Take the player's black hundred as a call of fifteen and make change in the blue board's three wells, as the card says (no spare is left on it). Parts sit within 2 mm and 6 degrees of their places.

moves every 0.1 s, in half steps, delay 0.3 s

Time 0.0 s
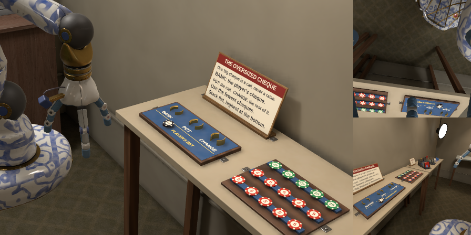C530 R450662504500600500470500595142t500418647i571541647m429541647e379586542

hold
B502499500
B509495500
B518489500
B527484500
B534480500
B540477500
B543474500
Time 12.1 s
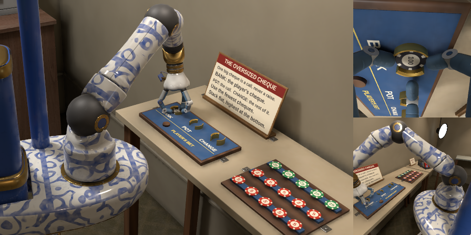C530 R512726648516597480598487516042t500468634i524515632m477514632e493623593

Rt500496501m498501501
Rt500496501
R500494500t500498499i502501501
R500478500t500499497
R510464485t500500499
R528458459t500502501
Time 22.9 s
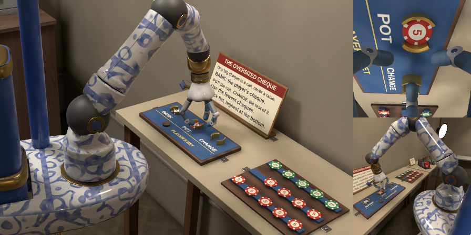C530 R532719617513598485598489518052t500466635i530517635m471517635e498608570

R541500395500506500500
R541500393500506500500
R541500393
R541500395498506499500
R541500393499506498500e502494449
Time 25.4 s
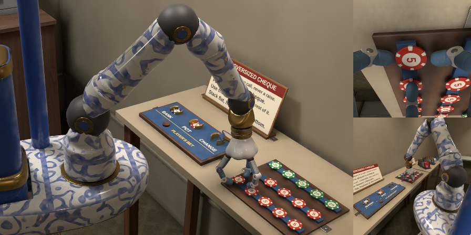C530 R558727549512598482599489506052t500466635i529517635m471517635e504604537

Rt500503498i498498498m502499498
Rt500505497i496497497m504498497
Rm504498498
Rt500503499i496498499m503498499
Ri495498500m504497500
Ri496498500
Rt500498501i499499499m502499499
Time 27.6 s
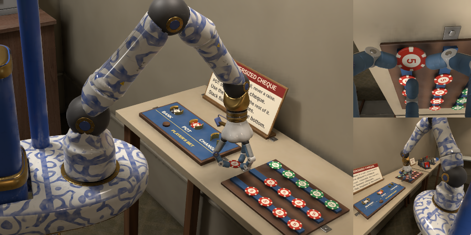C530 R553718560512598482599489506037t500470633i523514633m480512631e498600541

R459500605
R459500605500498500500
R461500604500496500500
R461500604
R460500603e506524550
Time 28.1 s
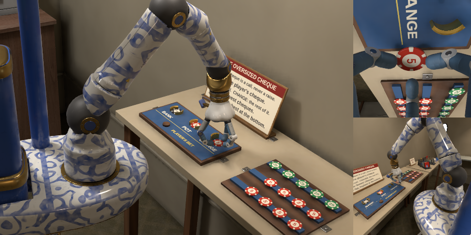C530 R543718588512598482599490508037t500470633i523514633m480512631e498601553

R462502596502498501500
R466504586
R473508566500498500500
R481512545500498500500
R491512521
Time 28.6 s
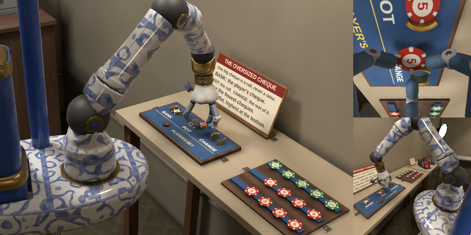C530 R533718615512598483599490510037t500470633i523514633m480512631e499607567

R498510507502498499500
hold
hold
hold
hold
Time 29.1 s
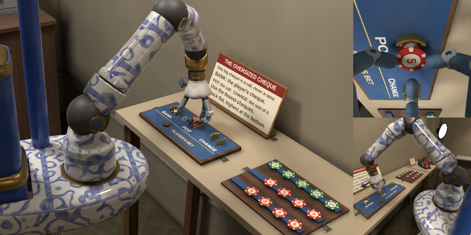C530 R529721625512598483599490511037t500470633i523514633m480512631e499611575

R501504498
R501510496
R501514498
R500516500
R500514500
R499512498
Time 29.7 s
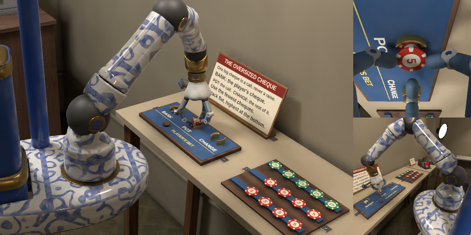C530 R529722625512598483599489511037t500470633i523514633m480512631e499612575

R500508500
hold
hold
R500500500
hold
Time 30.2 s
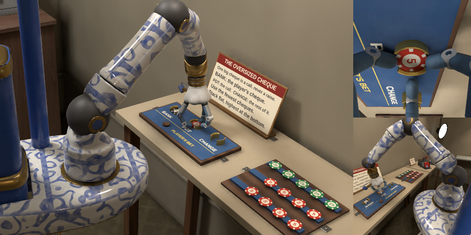C530 R529726624512598483599490511037t500470633i523514633m480512631e500613576

hold
Rt500501500i499498499
Rt500501500i499500500
Rt500499500i501501500m499501500
Rt500498500i502501500m498501500
Rt500497500i503501500m497502500
Rt500497500i504501500m497502500
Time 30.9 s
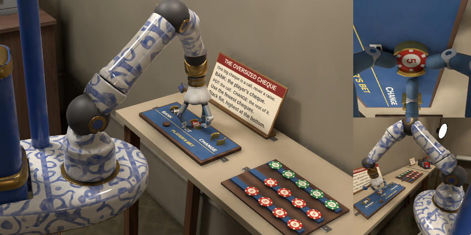C530 R529726625512598483599489511037t500470633i523514633m480512631e500613576

Rt500496502i507503503m492504503
Rt500498501i505502502
Rt500500501m494503503
hold
R499492498
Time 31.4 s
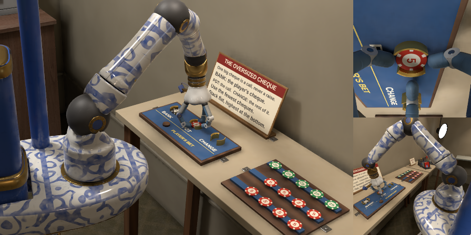C530 R529726625512598483599489511046t500466633i527516634m476514632e500613576

R499478498
R510466485
R527464461
R544472436500498500500
R558484417500496500500e513482442
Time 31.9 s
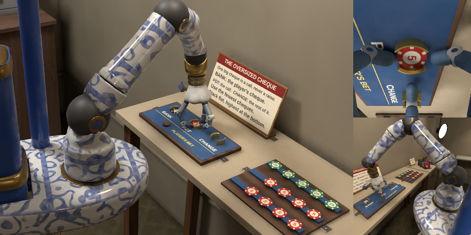C530 R529724624512598483599489511052t500466634i530517635m471517635e499612575

R564494409500494500500
R567498406500492500500
R565500405498490501500
R565500407498490501500
R565500407500490500500
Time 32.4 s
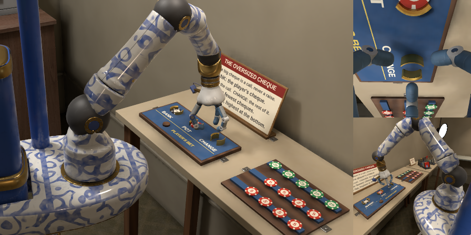C530 R541718608513598484598489514052t500466634i530517635m471517635e501607562

R565500407499490498500
R565500407499490498500e516504446
R565500407499490498500
R565500405500490500500
R565500407500490500500
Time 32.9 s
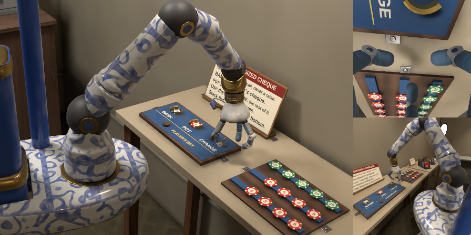C530 R558718583514598485597490523052t500466634i530517635m471517635e504605549

R562504412499490498500
R558512417499492498500
R548518433499492498500
R533520453499492498500
R518518474499494498500
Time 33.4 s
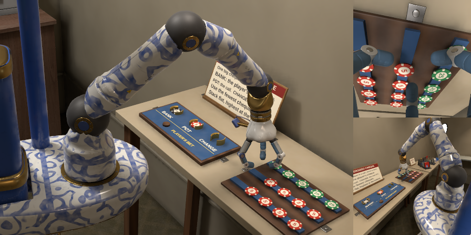C530 R574719559515598486594490532052t500466634i530517635m471517635e509609535

R507512490
R501508498
R500504500500500500500
hold
hold
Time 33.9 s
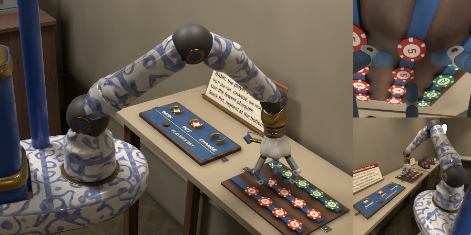C530 R582723548516598487592489537052t500466634i530517635m471517635e513613530

R498498501
R498504501
R499514502e507508496
R499520502
R500514500
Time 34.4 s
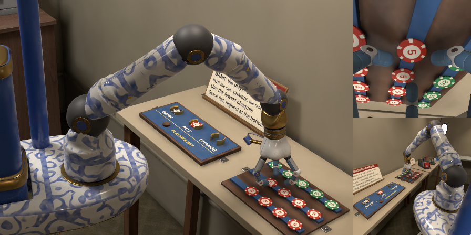C530 R582724548516598487592490537052t500466634i530517635m471517635e513613530

R500508500
hold
hold
hold
Rt500506498i495497498m504498498
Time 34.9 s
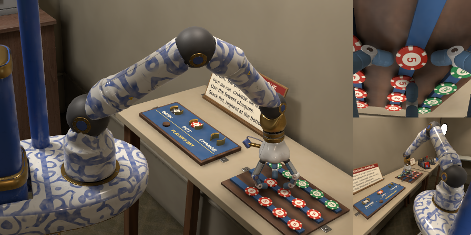C530 R582727548516598487592490537052t500466634i530517635m471517635e514615530

hold
Rm504498498
Ri497499499m503498499
Rt500496502i498499499m501499499
Rt500497501i497498498m502499499
Rm502499499
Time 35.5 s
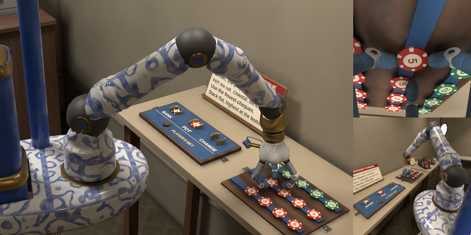C530 R582727549516598487592490537043t500471633i526515633m474515633e514615530

Rt500501499i497498499m502499499
R500498500
R500496500
R500488500t500501499m501499500
R498474501
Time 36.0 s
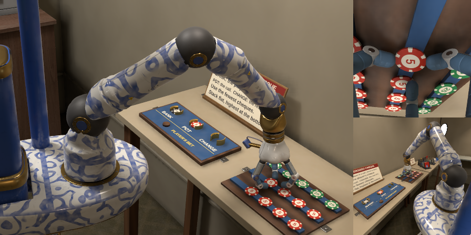C530 R582727549516598487592490537041t500468634i523514632m477513632e514615530

R488462516
R472460541i499498500m501500500
R456468566
R442482583500504500500t500502499
R438494588501508502500
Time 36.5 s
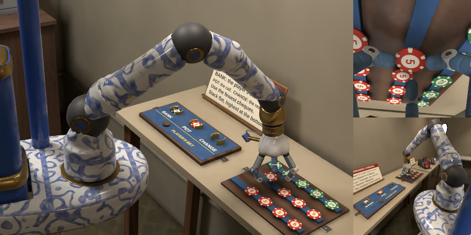C530 R580721551517598487592489537040t500469633i523514632m478512632e512612530

R435500593499508502500i499498499e486488547
R435502593499508502500e486492547
R435500593500510500500e485494550
R437500593500510500500
R436500591501510502500
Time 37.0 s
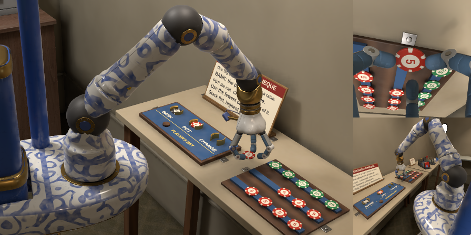C530 R565718573516598486594490533039t500469633i523514632m478513632e506606541

R435500593501512502500
R436498591501512502500
R435500593500510500500
R434500591500510500500
R436502589501510502500e493514550
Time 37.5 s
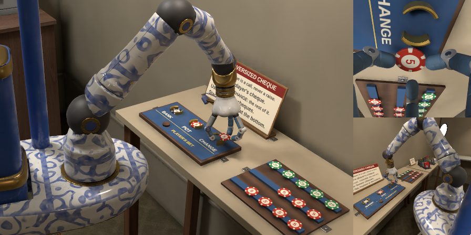C530 R549718597514598484597489523039t500469633i523514632m478513632e502605555

R442504583501508502500e496518547
R454506567502508499500e495518541
R466510549502508499500
R480510526500506500500
R493510510
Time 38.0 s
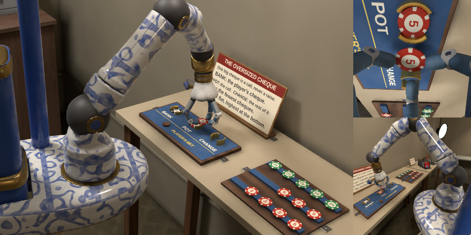C530 R533719620513598483598490515039t500469633i523514632m478513632e499608569

R499508502
hold
hold
hold
R500506500498500507500
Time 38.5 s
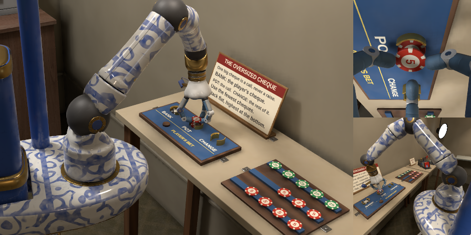C530 R529721625512598483599489511039t500469633i523514632m478513632e499611574

R502512501495500512500
R502518501496500509500
R500516500
R499512498
R500508500500500500500
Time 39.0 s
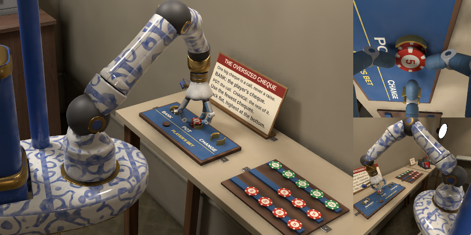C530 R529723625507598481599495512039t500469633i523514632m478513632e501614575

hold
hold
hold
Rt500501500i500499500
Rt500500499i499500500
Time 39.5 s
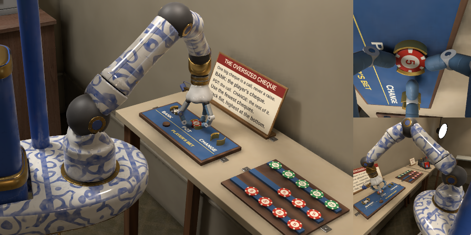C530 R529725625507598480599495512039t500469633i522514632m478513632e502616576

Rt500499501i501500500m499501500
Rt500498502i502501500m498501500
Rt500498503i503501500m497502500
Rt500497504i504502500m497502500
Rt500500501
Ri504502502m497501501
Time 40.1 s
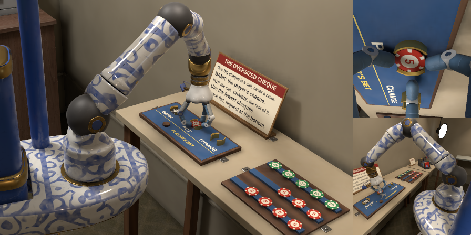C530 R529725625507598481599495512040t500467634i522514631m478513632e502616576

Rt500501498i504502503m496502503
Ri503501503m496502503
hold
Ri501500501m498501501
R500492500
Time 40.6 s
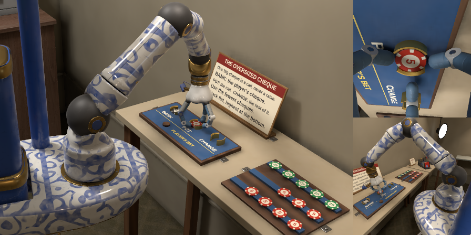C530 R529725625507598480599495512048t500466636i527516633m474515633e502616576

R501478498
R515468486
R536466467500502500500
R558474446500504500500
R574486431499508498500
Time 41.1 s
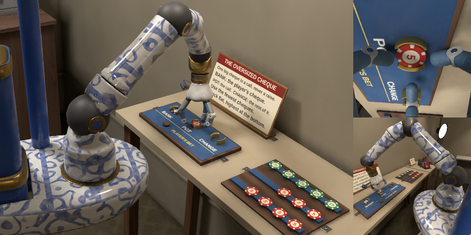C530 R530722624507598481599495512052t500466635i529517635m470517635e502615575

R579496426499510498500
R584498422501512498500e527504455
R582500421501512498500e527506455
R582500421501514496500e526508459
R582500423499514496500
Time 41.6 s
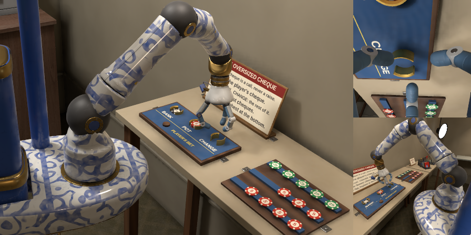C530 R546718609506598480600495506052t500466635i529517635m470517635e504612566

R580500423499514498500
R580500423501514498500
R580500423501514496500
R577504426501514496500
R572514432501512496500
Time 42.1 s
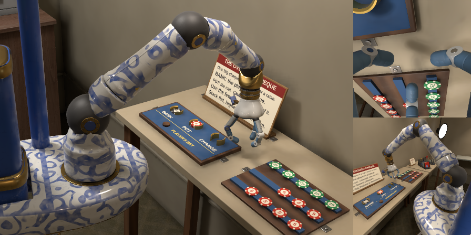C530 R568718588505598480600493493052t500466635i529517635m470517635e512614555

R560520446501512496500
R541520461499512496500
R521516479499508498500
R508512492
R501508498
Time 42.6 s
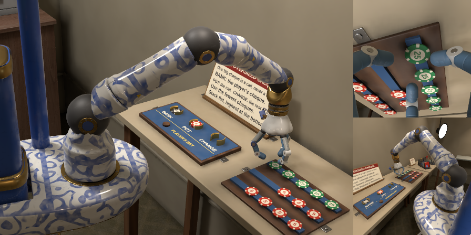C530 R586721571506598480598491481052t500466635i529517635m470517635e519621548

R500504500
hold
hold
hold
R500508500
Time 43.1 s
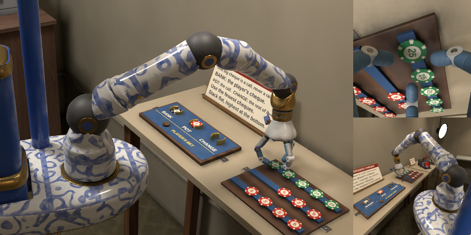C530 R587724569506598480597490479052t500466635i529517635m470517635e521624548

R502518501
R502518501
R500510500
hold
hold
R500500500
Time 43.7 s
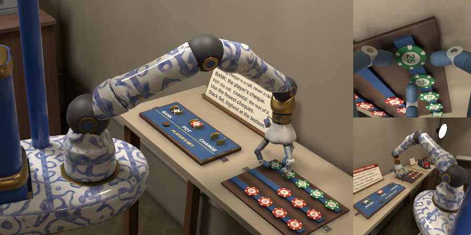C530 R588726570506598480597490479052t500466635i529517635m470517635e521626549

hold
Rt500502499i498499498m503498498
Rt500505498i496497498m505497498
Rt500505498
Ri496498499
Ri495497499m504498499
Rt500497501i498499499m502499499
R500500500t500498501i498498499m502499499
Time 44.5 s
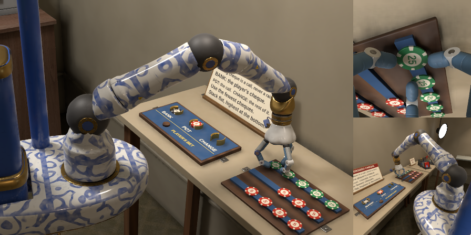C530 R588727569506598480597490479043t500471633i526515633m475515633e521626549

Rt500502499i496497499m504497499
Rt500504498i497497499
R500498500i498498500
R500494500t500503499i498497499
R500482500t500502499m501500500
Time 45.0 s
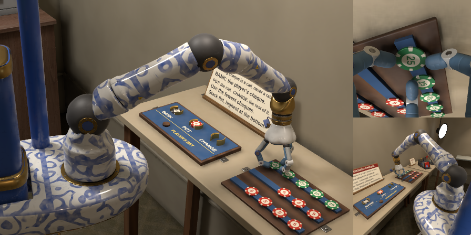C530 R588727569506598480597490479039t500469633i523514633m478512632e521626549

R495470504e491484490
R476462517500498500500
R457462531500494500500
R435474549500488500500
R423488559500486500500
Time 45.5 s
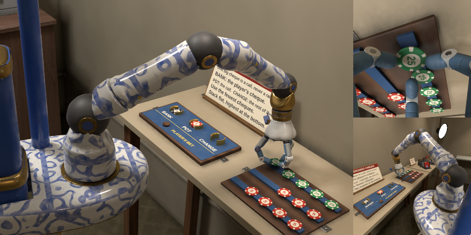C530 R587722570506598480597490479037t500470633i523514633m481511631e521624548

R416496563500484500500
R416498563500484500500
R414498564501482502500
R416500563501482502500
R424500557501482502500e474484520
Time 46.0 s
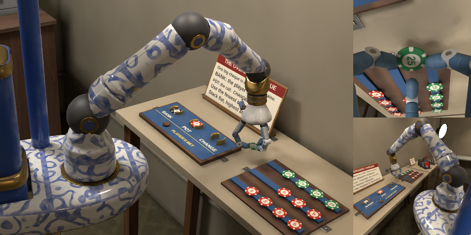C530 R569718584509598481599489491037t500470633i523514633m481511631e512613552

R433500550501484502500e480488516
R448500537501486502500e485492513
R466500526500486500500e491494511
R483504515
R495508504
